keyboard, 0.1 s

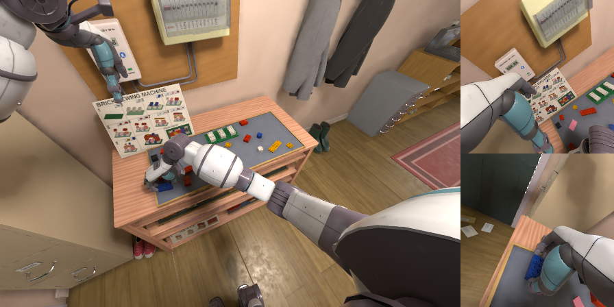R -307 690 360, -1 100 0, -97 -1 -23, 58, tips 22 19 153, 33 97 154, 9 97 154. L -324 247 457, 0 100 0, 33 0 -94, 119, tips 22 14 152, 30 -130 154, 6 -130 154. Camera 1496, 0 78 62, 100 0 0

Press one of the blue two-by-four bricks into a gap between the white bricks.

R> d1 r6 w1 x16 thumb 0 2 0 index 0 -2 0 middle 0 -2 0
